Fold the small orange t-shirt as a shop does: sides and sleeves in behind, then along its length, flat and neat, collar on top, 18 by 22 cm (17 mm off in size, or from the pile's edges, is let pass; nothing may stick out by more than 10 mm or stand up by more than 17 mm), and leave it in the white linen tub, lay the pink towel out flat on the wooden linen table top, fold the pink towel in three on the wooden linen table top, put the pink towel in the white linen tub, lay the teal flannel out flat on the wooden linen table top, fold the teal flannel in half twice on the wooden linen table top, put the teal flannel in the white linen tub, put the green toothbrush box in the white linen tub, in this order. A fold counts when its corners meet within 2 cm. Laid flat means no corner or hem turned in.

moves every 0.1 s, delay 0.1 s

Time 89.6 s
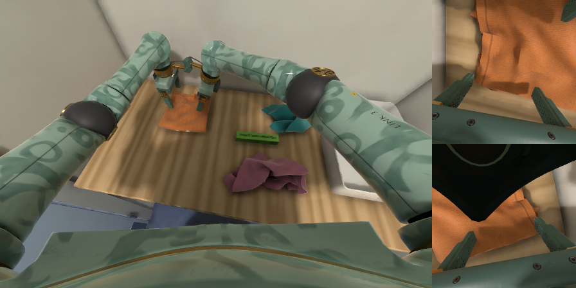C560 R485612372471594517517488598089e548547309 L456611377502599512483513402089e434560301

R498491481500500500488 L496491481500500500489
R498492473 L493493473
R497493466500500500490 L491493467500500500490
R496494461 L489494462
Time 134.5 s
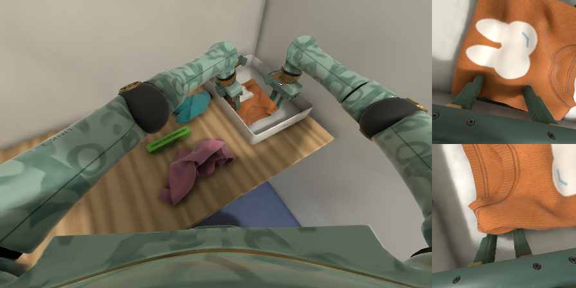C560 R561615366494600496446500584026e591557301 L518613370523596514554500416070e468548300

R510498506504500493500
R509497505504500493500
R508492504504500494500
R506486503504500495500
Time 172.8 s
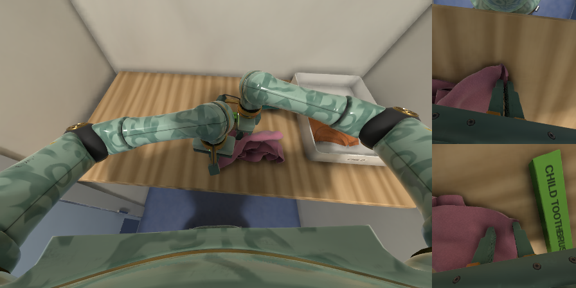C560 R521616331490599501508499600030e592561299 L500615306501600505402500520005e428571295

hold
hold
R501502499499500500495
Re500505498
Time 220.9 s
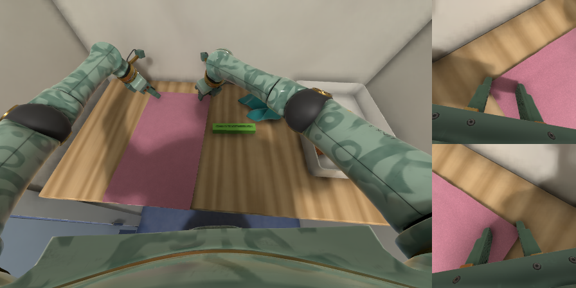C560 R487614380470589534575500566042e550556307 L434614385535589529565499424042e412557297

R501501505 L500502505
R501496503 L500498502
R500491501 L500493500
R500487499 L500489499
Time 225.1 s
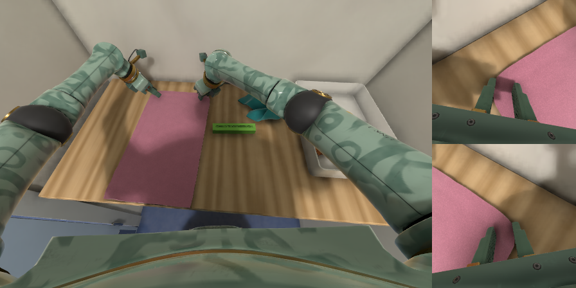C560 R486614379470589535575500566029e550557306 L436614385534589530566500424029e413558296

hold
hold
R499502499499500500496 L501504498499500500497
R498502498499500500490 L502504497499500500492
R498502498500500499496 L502504497
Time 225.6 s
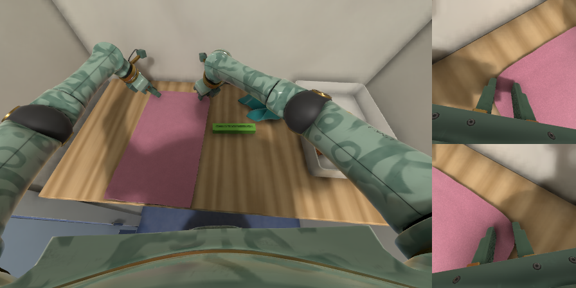C560 R486614379470589534575500566026e550557306 L436614385535589530566500425026e413558296

L501504497
R499502499 L501504497
hold
R500502499
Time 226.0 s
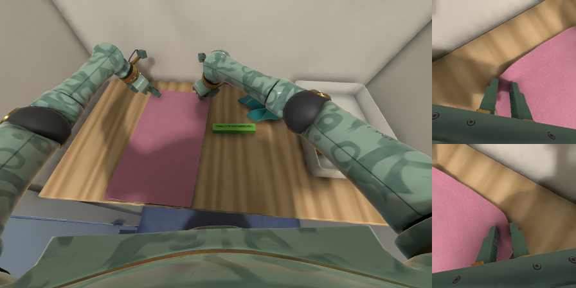C560 R485614379470589535575500566022e550557306 L436614384535589530566500425021e412559296

hold
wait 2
R499502498499500500495 L501504498500501501495
R498502498499500500490 L502504497500501501490
R497502497 L502504496499500500500
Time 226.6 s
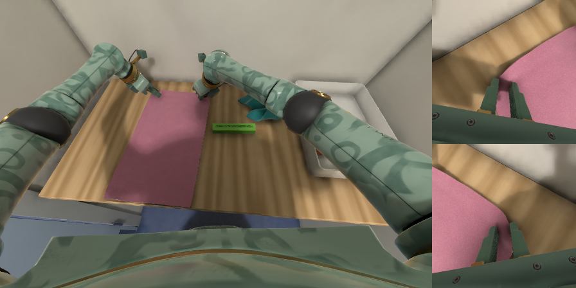C560 R485614378470589534575500566022e550557306 L436614384534589530565500424017e412559295

R498502498500500500497e501498501 L502504497499500500497
R498502498 L502504497
R498502498500500500495 L502504497499500500495
R498502498 L502504497
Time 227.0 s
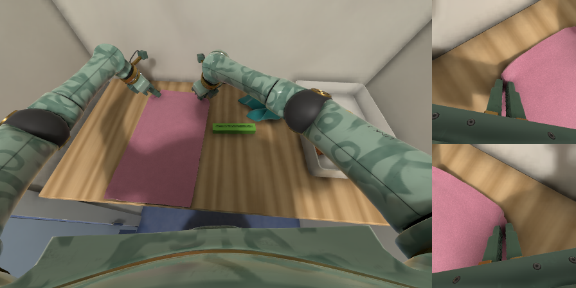C560 R484614378470589535576500566008e550557306 L437614383535589530565500424008e411559295

R499502498 L501504497
hold
hold
hold
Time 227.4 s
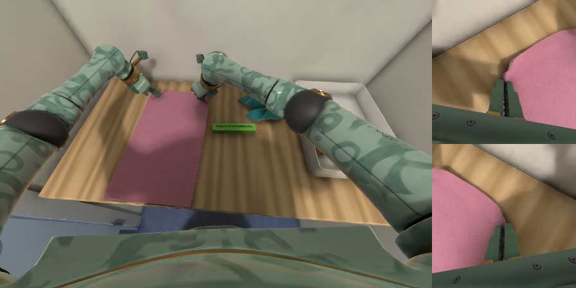C560 R484614377470589535575500566005e550557306 L438614382535589530565500424004e410560294

R500500499500498498500 L500502498501502502500
R499498498501495497500 L500500497502505503500
R499496498502494497500 L500498496502506503500e493498497
R500494497503494497500 L500495496503506503500
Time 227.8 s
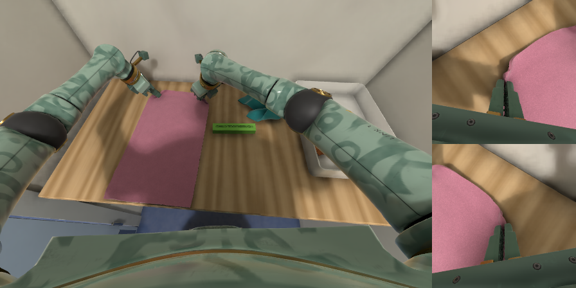C560 R484614376471589534572497569005e550556306 L438613382534589530562503422004e409560293

R500493497503494497500 L500493497503506502500
R500492497503494496500 L500492496503506502500
R500492496503494496500 L500491496504507503500
R500491495503493496500 L499491495504507503500
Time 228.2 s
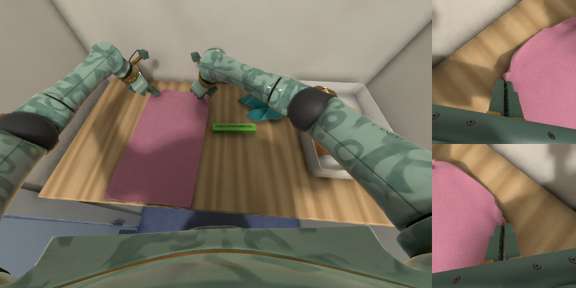C560 R484611375472589536566490575005e552556307 L438610380533589532555509417004e406559292

R500489494503493496500 L499489494504507503500
R499487493503493496500 L500488493504507503500
R499486492504492496500 L499487491504507503500
R499486490504492496500 L499486490504508503500
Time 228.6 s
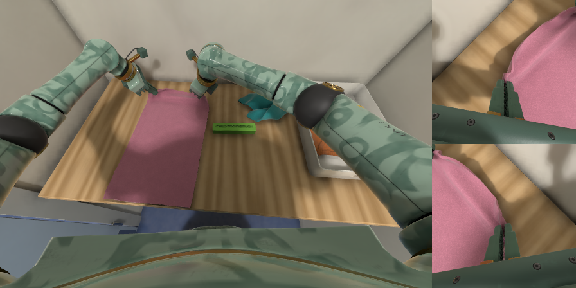C560 R483606373473589538557483580005e555554307 L437606378532589534545517412003e402559290

R499486488503492496500 L499484489504509504500
R499485486503492495500 L499483487504509504500
R499484484504491495500 L499484484505509504500
R498484483504491495500 L498484482505509504500
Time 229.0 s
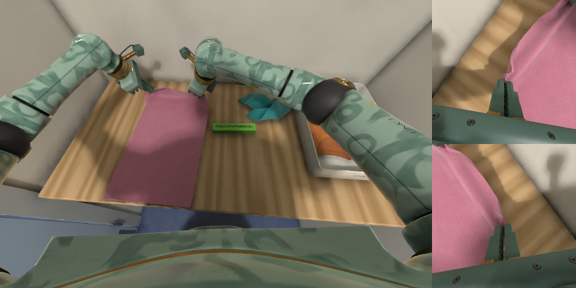C560 R483600368475588540545475585005e559552308 L437599373531588536532525409003e396557286

R498485480504490495500 L498484480505509504500
R498485479504490494500 L498486478504510504500
R498487477505490494500 L498488476504510504500
R497490475505490494500e507491502 L497489475505510504500
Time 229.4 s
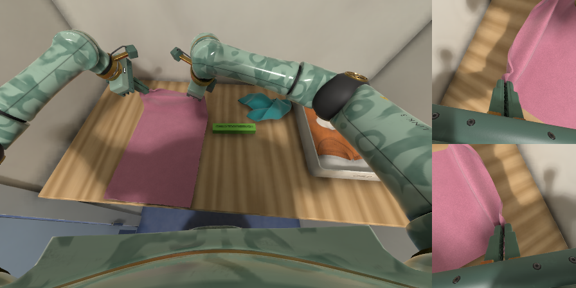C560 R482593359475587542530466589005e563550309 L436593364530587538518534408003e388556280

R497492474504490494500 L497492473506511504500
R497494473504490494500 L497494472505511504500
R497498472502490495500 L497497473503511504500
R498501473500489496500 L497501473501511504500
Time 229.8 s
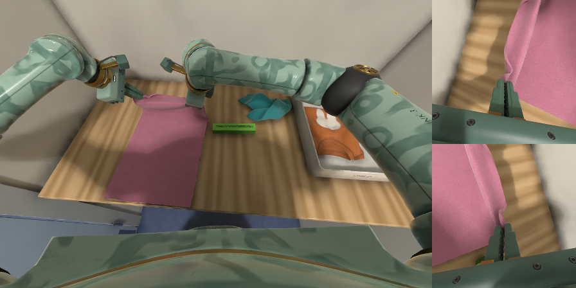C560 R481590348476586545514458589005e566547310 L435589352531586540501542409003e380554271

R498504474499489497500 L497504473500510503500
R497506474500490497500 L497506474500510503500
R500499499500500500500 L500499499500500500500
hold
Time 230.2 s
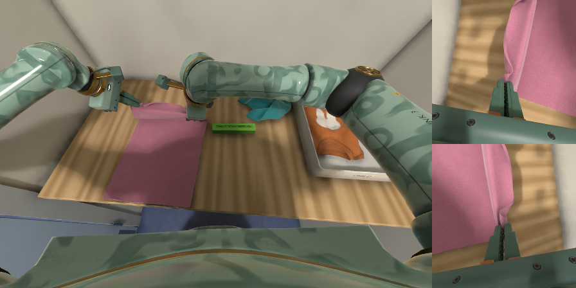C560 R480592337473587541500457590005e567547310 L434590346532587538491542410003e376553266

hold
hold
hold
hold
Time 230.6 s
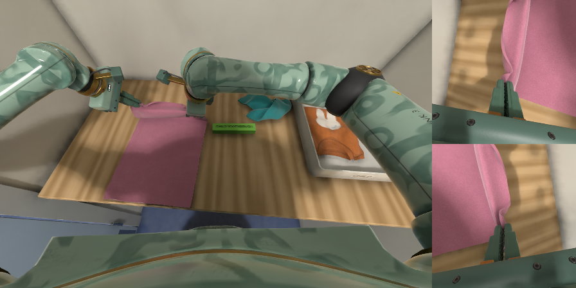C560 R480591341474587542504458591005e567547310 L434590345532587538491543410003e376553265

hold
hold
hold
L499500500
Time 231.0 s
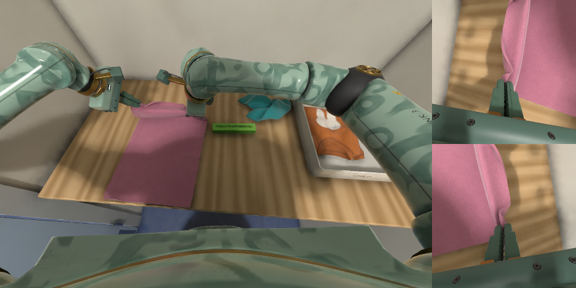C560 R480591341474587542504458591005e567547310 L434590345532587538491543410003e376553265

R499500500 L498500501 B500498501
R497500501 L498500502500501500500 B499496503
R497499501500501500500 L498499502 B499493505
R497499501 L497498503500501500500 B499491506
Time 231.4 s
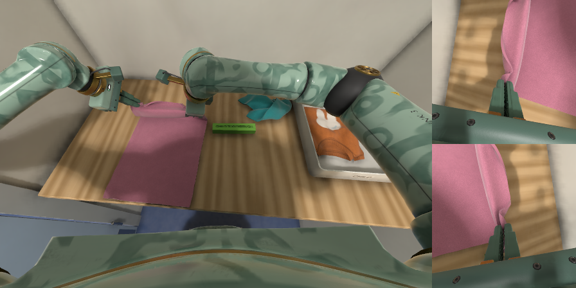C560 R480591341474587542504458591005e566547310 L434590346532587537490542410003e376553266

R497499502500502500500 L496499505500502500500 B499489507
R496499502 L495500506 B498487508
R495499503500502500500 L495499506501502501500 B498486510
R495499503501502500500 L496499505501502501500 B498485510
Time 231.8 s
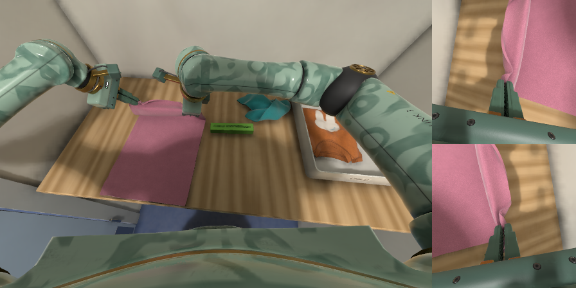C560 R478591342475587542506458591005e564546310 L432590348533587537488542410003e376553267

R494499503501502500500 L495500506500502500500 B498485510
R495500503500502500500 L495500507500502500500 B498485510
R494500503 L494499506500502500500 B498485510
R495499503500501500500 L495499505 B498486510
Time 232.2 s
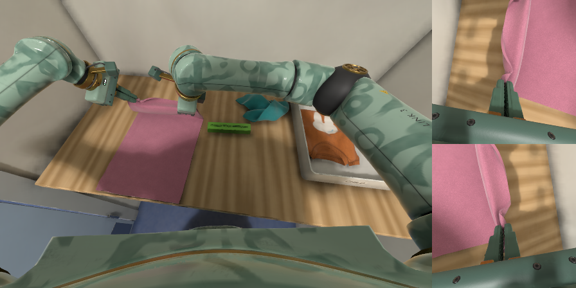C560 R475591344476587543509458590005e560546310 L430590351534587536485543411003e377553268

R496499502500502500500 L496499505500501500500 B498488508
R497499502 L497500504500502500500 B498490507
R497500501 L497500503 B499492506
L498499502 B499495504
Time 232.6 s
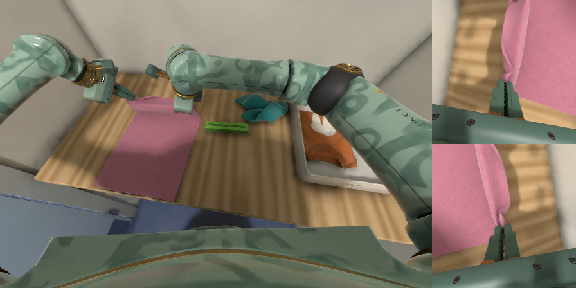C560 R473591345477587543511458590005e558546310 L428590353535587535483542411003e378553269

R499500500500501500500 B500497502
hold
R500499500
hold
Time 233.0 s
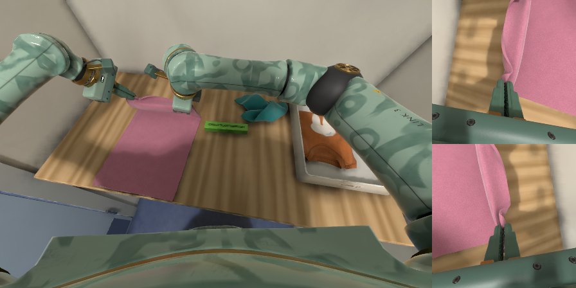C560 R473591345477587544512458590005e557546310 L428590354535587535483542411003e379553269

hold
hold
R500500496500498500500 L500500497501502500500
R499501493501496499500 L499500493501504501500
R498501491501495499500 L498501491501505501500
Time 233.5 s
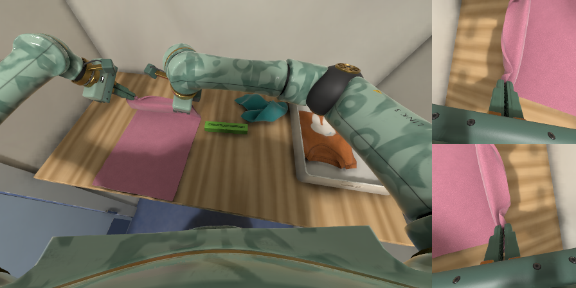C560 R473591344477587543511458590005e558546310 L428590353535587535482543411003e378553269

R498501491501494499500 L498502490501506501500
R499502490501493498500 L498502489501507501500
R498503488501492498500 L498502488502508501500
R498504487501491498500 L497504487502509501500
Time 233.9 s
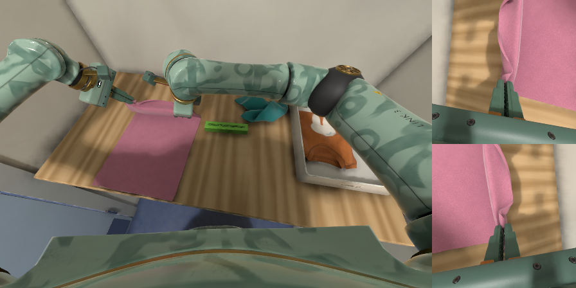C560 R472592341475587543502456590005e558547310 L427591349537587533474544414003e377553266

R497505486502490498500 L497506486502510501500
R497507486502489497500 L497507486502511501500
R497508486502488497500 L498508485502512502500
R498509486500489497500 L498509486502511503500
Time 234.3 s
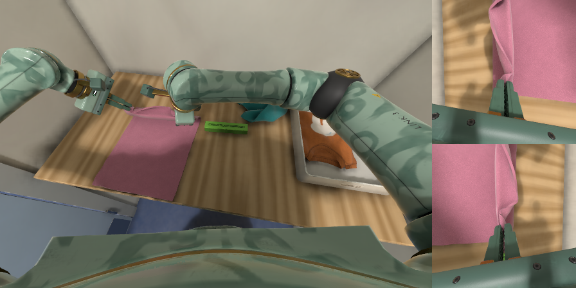C560 R471594335472586541488454588005e559548309 L426594344540586530461546420003e374553261

R498510487499491497500 L498510487501510504500
R498512488498492496500 L498512488499508504500
R499514489498492496500 L498514489499507504500
R499514490498493496500 L498515490499507504500
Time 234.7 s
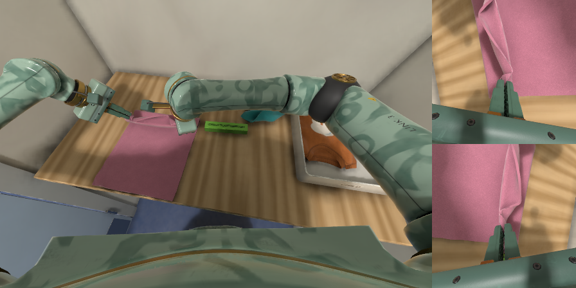C560 R470599330470588537473455586005e559551309 L425598338540588526448545428003e373553258

R499514491498494496500 L498514490499507504500
R499513492498494497500 L498513492500506504500
R499512494499495497500 L499512494500505504500
R500511495499496497500 L500510495500504503500
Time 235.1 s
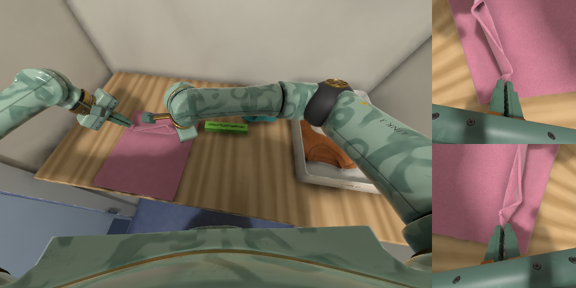C560 R469605326471591531463460584005e558553308 L424605334537590521438541433003e373555257

R500510496499496498500 L499509496500504502500
R500508497499496498500 L499509497500503502500
R500507498 L500507498499503502500
R500504498500499499500 L500504498
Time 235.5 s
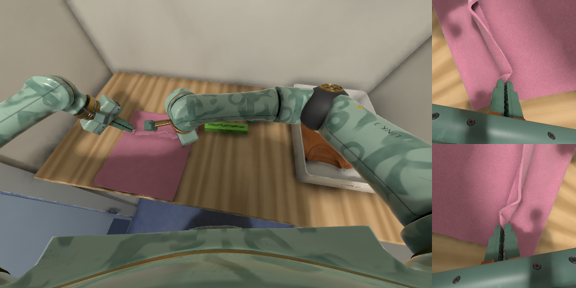C560 R469610324473592528457462582005e557555307 L424609333535592519433538436003e373556257

L500501499
R500500499
hold
hold
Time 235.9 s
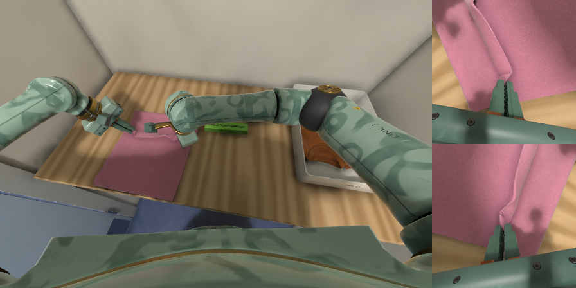C560 R469611324473592528456462581005e557556307 L424610332535592517432537437003e374557257

R501496502 L500496502
R501492505500501501500 L501492505500499499500
R502490508500501502500 L501490507500498498500
R502488509500501502500 L501488508500498498500
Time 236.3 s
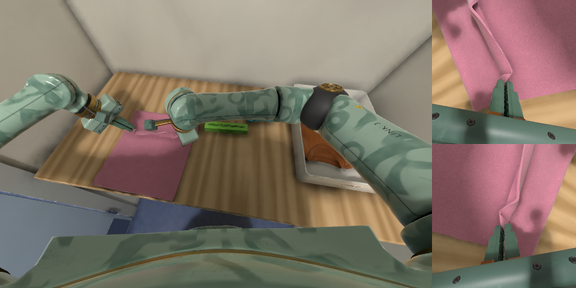C560 R469609325472592528457462582005e557555308 L424608334535592518433538436003e374556258

R502486510500502503500 L502486510500498498500
R503485512500503503500 L502485512499498498500
R503484514500503503500 L503484514499497497500
R503482517501503503500 L503483516499497497500
